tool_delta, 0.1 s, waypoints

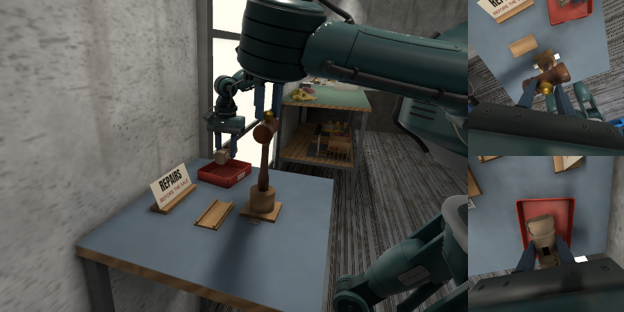R -19 309 847, 1 100 1, -94 1 35, 37. L 79 133 638, 0 100 0, 84 0 54, 36. Base. Camera 390, 1 35 94, 100 -2 0

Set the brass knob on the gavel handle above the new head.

R500500500500501499463 L500499501500500413499 B500500500
